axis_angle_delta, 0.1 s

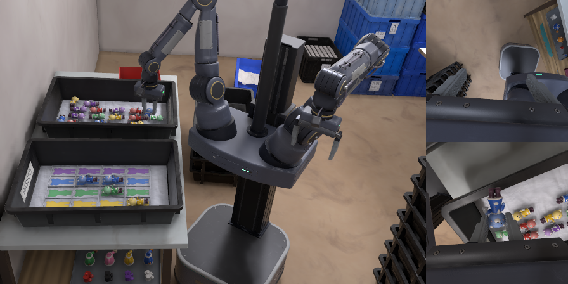R 148 -409 150, -6 -2 -100, 31 -95 0, 30. L 300 301 376, 0 0 -100, 0 -100 0, 110. Base. Camera 1458 532 1184, -73 -35 -59, -50 86 9

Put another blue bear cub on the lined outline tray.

right position: 5.8 2.5 0.0; rotation: 0.07 -0.03 1.00 24.1; gripper: 2.2
left position: 0.0 0.0 0.0
base: 0.0 0.0 0.0
